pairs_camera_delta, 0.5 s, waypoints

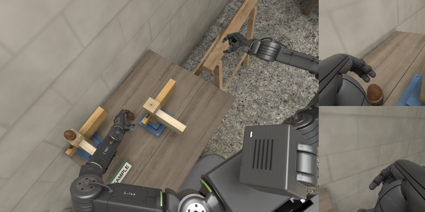R 290 -265 973, -59 20 78, -2 -97 23, 23, tips 12 15 104, 13 64 105, 6 37 62, -8 33 55, -18 33 50. L -143 64 1095, 46 8 88, 43 85 -30, 56, tips 13 -5 104, 20 -73 105, 5 -74 105, -8 -33 56, -18 -33 50. Base. Camera 1147, -6 -36 -93

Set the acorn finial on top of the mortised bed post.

R: position x=+0 y=+0 z=+0 grip=+1 thumb thumb_x=+0 thumb_y=+0 thumb_z=+0 middle middle_x=+0 middle_y=+0 middle_z=+0 little little_x=+0 little_y=+0 little_z=+0 | L: position x=-5 y=-8 z=+14 rotation rx=+0.4 ry=+1.6 rz=-17.5 grip=+1 thumb thumb_x=+0 thumb_y=+0 thumb_z=+0 index index_x=+0 index_y=+0 index_z=+0 middle middle_x=+0 middle_y=+0 middle_z=+0 ring ring_x=+0 ring_y=+0 ring_z=+0 little little_x=+0 little_y=+0 little_z=+0 | base forward=+0 left=+0 turn_left=+0.0
